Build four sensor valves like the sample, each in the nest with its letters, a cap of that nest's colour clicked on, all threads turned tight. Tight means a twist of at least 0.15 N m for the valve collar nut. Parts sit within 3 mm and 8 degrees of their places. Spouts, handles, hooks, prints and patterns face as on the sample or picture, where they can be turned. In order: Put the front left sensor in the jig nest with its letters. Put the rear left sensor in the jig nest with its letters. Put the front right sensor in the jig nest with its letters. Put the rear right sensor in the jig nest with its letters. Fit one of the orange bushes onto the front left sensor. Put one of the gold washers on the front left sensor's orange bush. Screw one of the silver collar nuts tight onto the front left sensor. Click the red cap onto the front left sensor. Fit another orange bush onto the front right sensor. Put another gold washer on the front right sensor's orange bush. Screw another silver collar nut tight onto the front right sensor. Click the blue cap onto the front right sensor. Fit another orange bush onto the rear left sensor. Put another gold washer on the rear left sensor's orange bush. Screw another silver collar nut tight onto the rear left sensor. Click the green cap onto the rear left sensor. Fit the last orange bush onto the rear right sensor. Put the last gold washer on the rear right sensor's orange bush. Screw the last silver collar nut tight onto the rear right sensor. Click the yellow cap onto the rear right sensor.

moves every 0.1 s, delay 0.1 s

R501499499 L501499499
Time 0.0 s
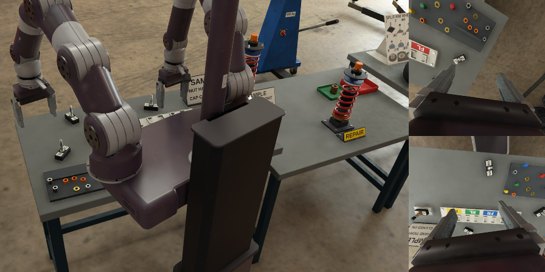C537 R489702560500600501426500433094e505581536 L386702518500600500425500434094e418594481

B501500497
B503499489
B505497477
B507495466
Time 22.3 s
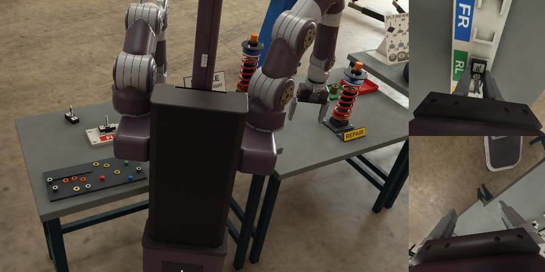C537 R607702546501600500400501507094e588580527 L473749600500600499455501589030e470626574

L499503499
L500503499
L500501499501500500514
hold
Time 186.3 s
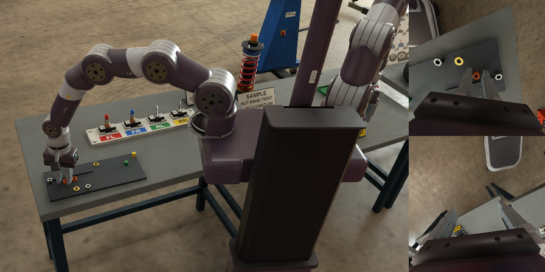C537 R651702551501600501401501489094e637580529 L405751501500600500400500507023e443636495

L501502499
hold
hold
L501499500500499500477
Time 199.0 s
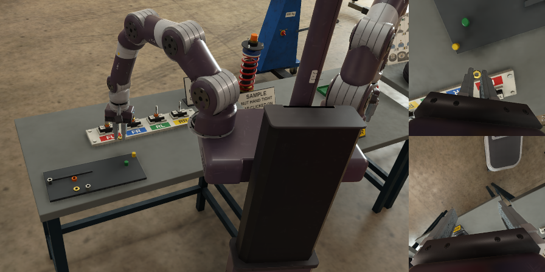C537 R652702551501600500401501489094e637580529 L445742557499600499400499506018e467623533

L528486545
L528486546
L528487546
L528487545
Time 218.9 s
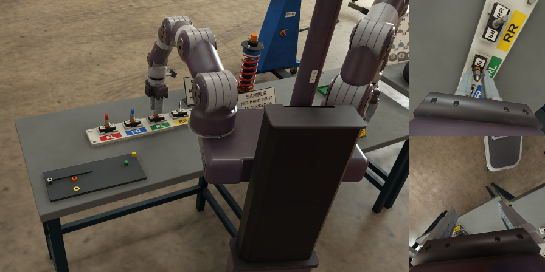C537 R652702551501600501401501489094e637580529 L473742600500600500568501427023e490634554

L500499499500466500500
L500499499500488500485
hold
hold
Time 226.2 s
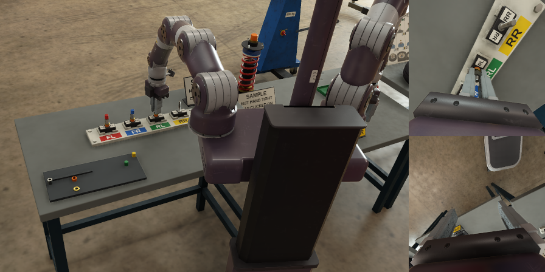C537 R652702551501600500401501489094e637580529 L473742600500600500569501428013e490634555

L500499499500559500500
L500500498500559500500
L501500498500559499500
L500500498500558499500
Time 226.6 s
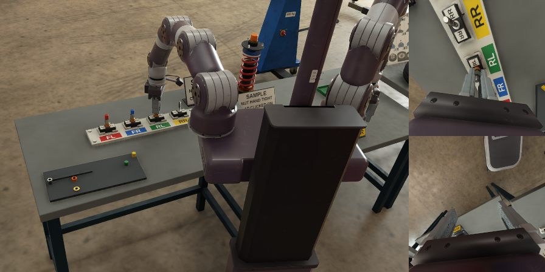C537 R652702551501600500401501489094e637580529 L473742600500600500478500402013e490634555

L500500498500558500500
L500500498500558500500
L500500498499558500500
L500500498499559500500
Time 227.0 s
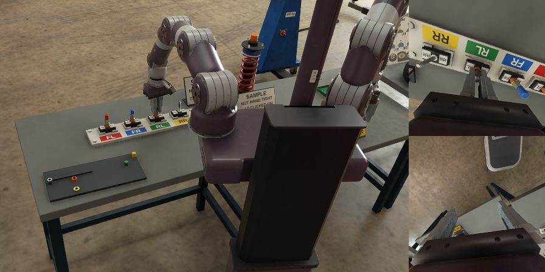C537 R652702551501600500401501489094e637580529 L473742600500600501412501453013e490634555

L500500498499559500500
L499500498500558500500
L499500498500558500500
L499500498500558501500
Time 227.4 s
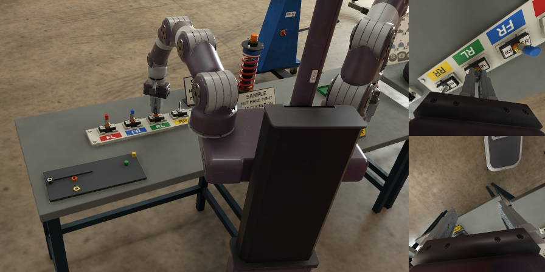C537 R652702551501600500401501489094e637580529 L473742600501600500408501538013e490635555

L499500498500559501500
L499500498500559501500
L499500498500558501500
L499500499500558501500
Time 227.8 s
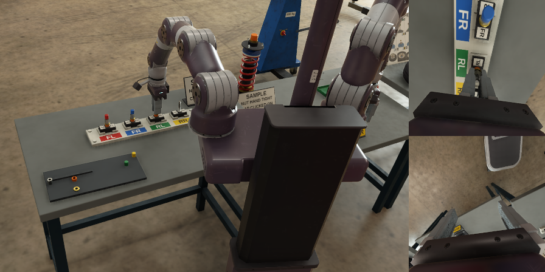C537 R652702551501600500401501489094e637580529 L473742600500600500470500595013e490634555

L499500499500558500500
L499500499500559500500
L499500499500558501500
L499500499500545501500
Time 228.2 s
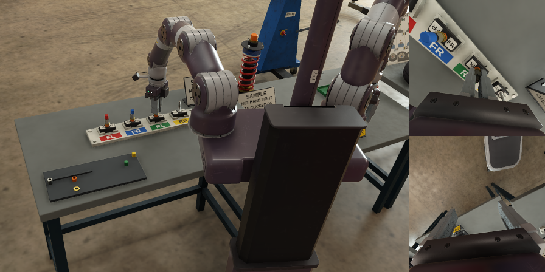C537 R652702551501600501401501489094e637580529 L473742600500600500554500584013e490635555

L499500499500522500500
L499500499500506500500
hold
hold
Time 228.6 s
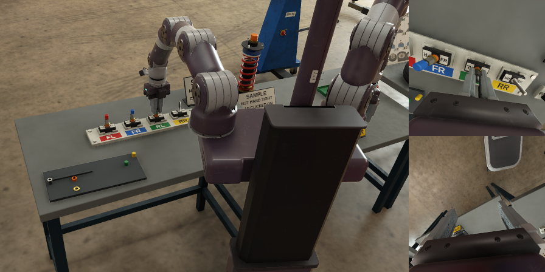C537 R652702551501600501401501489094e637580529 L473742600500600500583500556013e490635555

L499500499501500500510
hold
hold
hold
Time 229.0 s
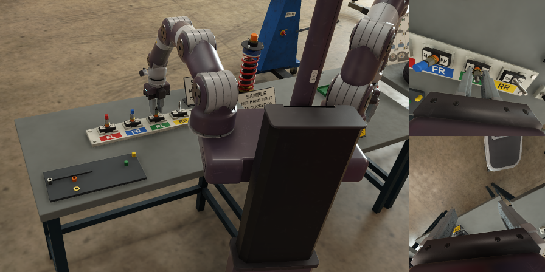C537 R652702551501600500401501489094e637580529 L473743600500600500583500555023e490635555

L501499499500486500500
L501499499500463500500
L500499499500447500500
L500499499500443500500
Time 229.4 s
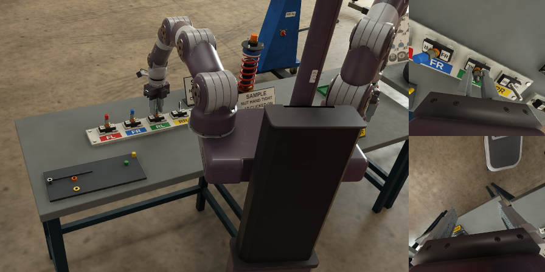C537 R652702551501600501401501489094e637580529 L473743600500600500567500575023e490635555

L500499499500442500500
L500499499500442500500
L500499499500442500500
L500499499500441500500
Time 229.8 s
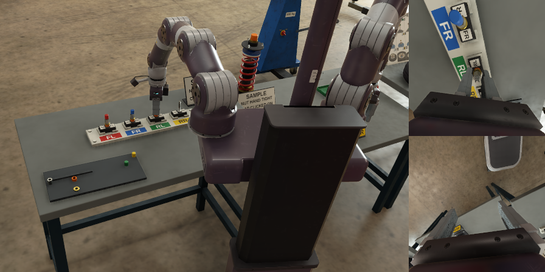C537 R652702551501600500401501489094e637580529 L473742600500600500487500599023e490635555

L500499499500441500500
L500499499500442500500
L500499499500442500500
L500499499500442500500
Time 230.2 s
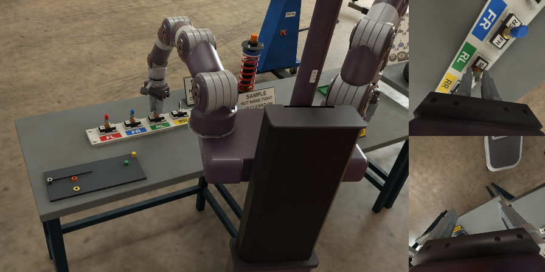C537 R652702551501600501401501489094e637580529 L473742600500600500416500553023e490635555

L500499499500442500500
L500499499500442500500
L500499499500441500500
L500499499500441500500
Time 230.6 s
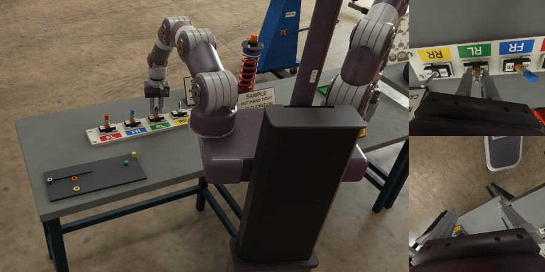C537 R652702551501600501401501489094e637580529 L473742600500600500402500481023e490635555

L500499499500441500500
L500499499501442500500
L500499499501442500500
L500498499500442500500
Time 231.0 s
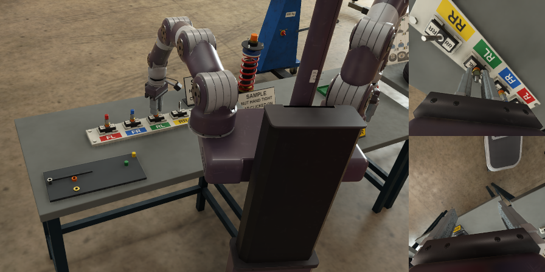C537 R652702551501600500401501489094e637580529 L473742600500600501462500407023e490635555

L500498500500442500500
L500499500500442500500
L500499499500442500500
L500499499501442500500
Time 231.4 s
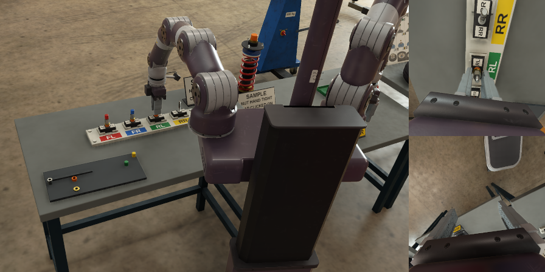C537 R652702551501600501401501489094e637580529 L473742600500600500546500411023e490635555

L500499499501455500500
L500499499500477500500
L500499499500494500485
hold
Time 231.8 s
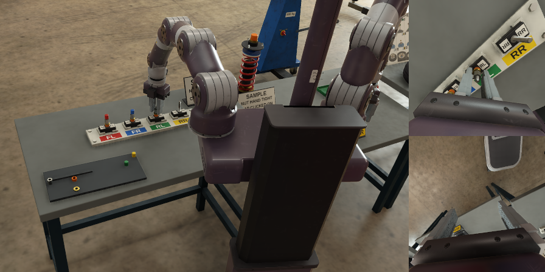C537 R652702551501600501401501489094e637580529 L473742600500600501589500454023e490635554

hold
hold
L500499499500513500500
L500499499500536500500
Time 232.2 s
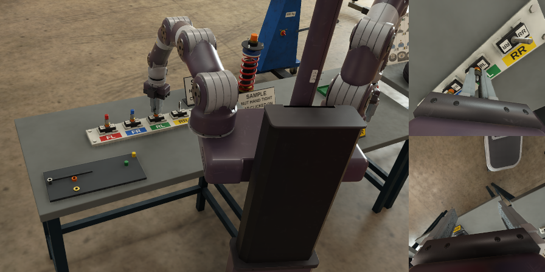C537 R652702551501600501401501489094e637580529 L473742600500600501589501454013e490634554

L500500499500553500500
L500500499500558500500
L500500499500558500500
L500500499500558499500
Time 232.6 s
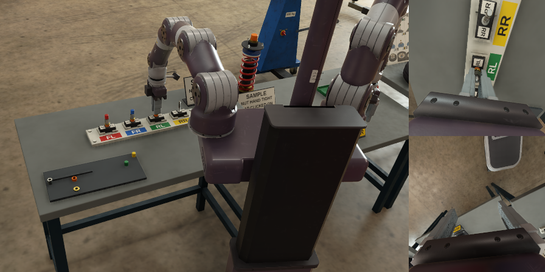C537 R652702551501600501401501489094e637580529 L473742600500600501532501405013e490635554

L500500498500558499500
L500500498500558500500
L500500498500558500500
L500500498499559500500
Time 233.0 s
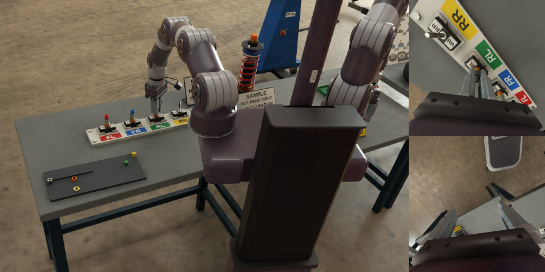C537 R652702551501600500401501489094e637580529 L473742600500600501448501414013e490635554

L500500498499559500500
L500500498500558500500
L500500498500558500500
L500500498499558500500
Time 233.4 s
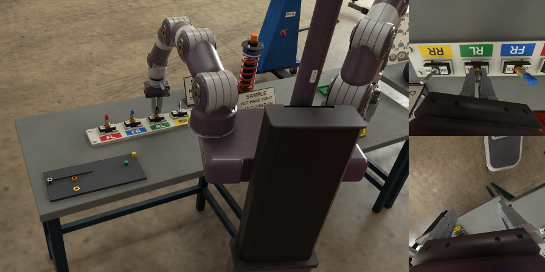C537 R652702551501600500401501489094e637580529 L473742600500600501401500484013e490635554

L499500498499559500500
L499500498500559500500
L499500498500558500500
L499500499500558501500
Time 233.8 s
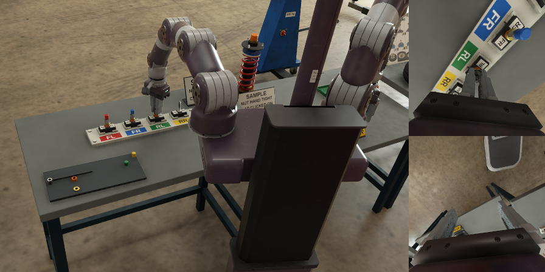C537 R652702551501600500401501489094e637580529 L473742600500600500425500566013e490635554

L499500499500559501500
L499500499500559500500
L499500499500558500500
L499500499500558500500
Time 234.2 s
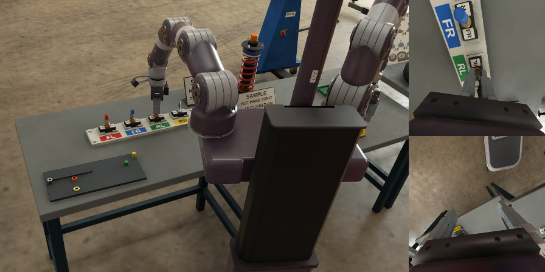C537 R652702551501600501401501489094e637580529 L473742600500600500491500600013e490635555

L499501499500559500500
L499501499500559500500
L499501499501545500500
L499501499501522500500
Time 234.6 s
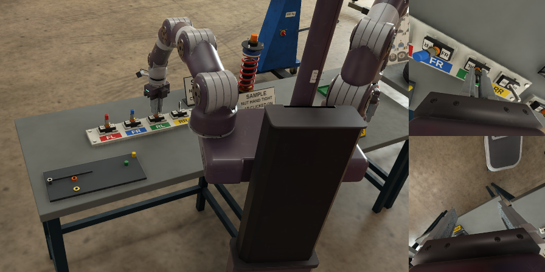C537 R652702551501600501401501489094e637580529 L473742600500600500577500564013e490635555

hold
hold
L499500499500500500510
hold
